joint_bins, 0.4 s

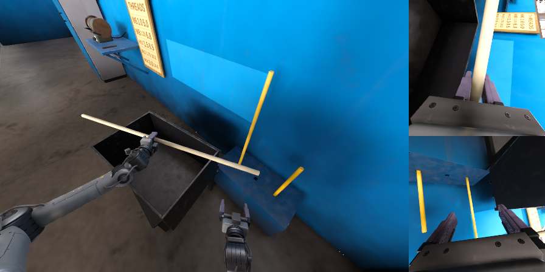R joints 14 23 -72 111 53 -46 10, 467 -7 269, 87 21 -45, -23 97 0, 94. L joints 2 63 -22 107 19 -44 -34, 594 508 392, 89 37 -27, 29 1 96, 26. Torso joints 161. Base. Head 24 47. Camera 232 36 954, 62 28 -73, 41 -91 0

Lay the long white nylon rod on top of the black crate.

128 126 127 127 130 128 127 255 126 130 130 128 127 129 130 0 128 126 142 136 128 128
